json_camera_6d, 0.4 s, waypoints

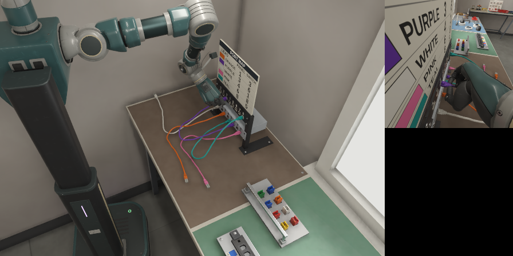R 130 -114 1386, 50 43 75, 34 70 -63, 0, tips 14 37 104, 19 54 108, 7 45 63, -10 42 56, -22 42 51. Base. Camera 1908, 0 -68 -73
{"arm": {"position": [0.130, -0.114, 1.386], "rotation": [0.798, -0.569, -0.199, 0.342, 0.698, -0.629], "gripper": 0.000, "thumb": [0.014, 0.037, 0.104], "index": [0.019, 0.054, 0.108], "middle": [0.007, 0.045, 0.063], "ring": [-0.010, 0.042, 0.056], "little": [-0.022, 0.042, 0.051]}, "base": [0.000, 0.000, 0.000]}

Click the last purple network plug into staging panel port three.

{"arm": {"position": [0.136, -0.116, 1.387], "rotation": [0.789, -0.582, -0.198, 0.348, 0.688, -0.637], "gripper": 0.000, "thumb": [0.021, 0.057, 0.092], "index": [0.023, 0.035, 0.094], "middle": [0.007, 0.044, 0.063], "ring": [-0.010, 0.042, 0.056], "little": [-0.021, 0.040, 0.052]}, "base": [0.000, -0.001, 0.000]}
